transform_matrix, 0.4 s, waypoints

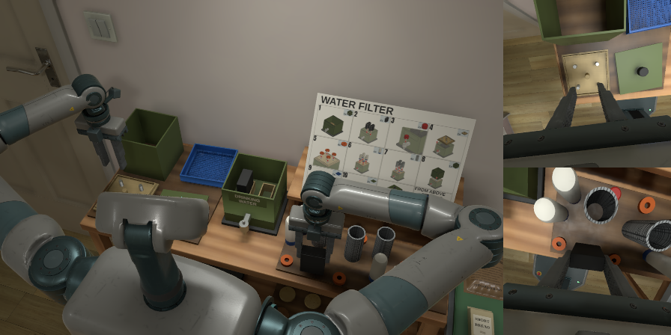R 462 -151 81, 0 0 -100, 11 -99 0, 64. L 515 468 177, 0 0 -100, 7 -100 0, 45. Base. Camera -257 -295 1175, 64 27 -72, 35 -94 -4
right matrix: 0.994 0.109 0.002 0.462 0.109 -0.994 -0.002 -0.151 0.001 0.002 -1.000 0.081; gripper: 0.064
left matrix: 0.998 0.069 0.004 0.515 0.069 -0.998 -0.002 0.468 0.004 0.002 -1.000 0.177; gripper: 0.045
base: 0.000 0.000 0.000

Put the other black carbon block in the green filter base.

right matrix: 0.954 -0.301 -0.001 0.503 -0.301 -0.954 -0.004 -0.102 0.001 0.004 -1.000 0.214; gripper: 0.054
left matrix: 0.998 0.069 0.004 0.515 0.069 -0.998 -0.001 0.467 0.004 0.001 -1.000 0.178
